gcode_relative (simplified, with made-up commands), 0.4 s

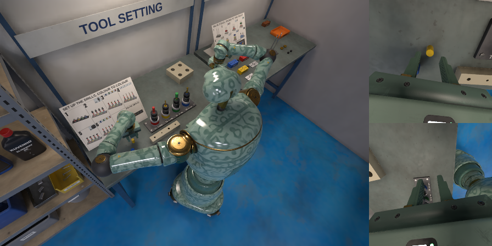R 360 -301 247, 0 1 -100, -99 -11 -1, 30. L 398 322 57, -1 1 -100, -16 -99 -1, 42. Base. Camera -184 490 1069, 39 -40 -83, -64 -76 7

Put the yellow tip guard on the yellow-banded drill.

T1 G91 G1 X-7.5 Y-44.5 Z-0.2 A-0.3 B0.2 C-4.5 S29.7
